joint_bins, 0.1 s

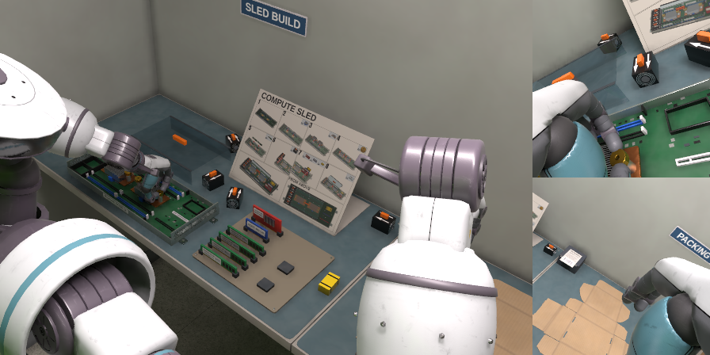R joints 2 81 62 119 90 -103 21, 429 -545 531, 0 0 -100, 100 0 0, 119, tips 21 -14 152, 30 130 154, 6 130 155. L joints 100 71 -113 121 32 -62 90, 603 363 38, 0 1 -100, -95 -31 0, 6, tips 25 -38 133, 27 -75 135, 9 -54 92. Torso joints 528. Base. Camera -206 -756 1133, 60 52 -60, 67 -75 2

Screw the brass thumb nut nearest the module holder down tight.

128 128 128 128 128 128 128 255 128 128 128 128 128 128 128 128 128 129 130 127 126 130 138 114 0 128 127 127 128 130 127 128 128 128 128 128 128 128
